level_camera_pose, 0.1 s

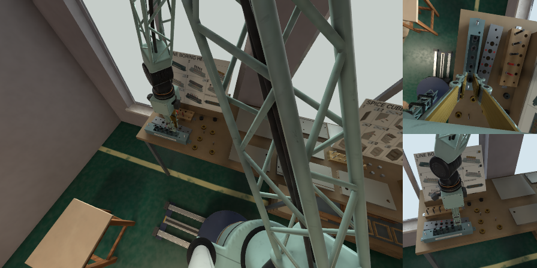R -155 653 477, 0 100 0, 32 -1 95, 17. Base. Camera 781, 0 84 55, 100 0 0
R461663369500600500532499595017 B500500500

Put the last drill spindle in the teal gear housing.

R461668369500600500532500595000
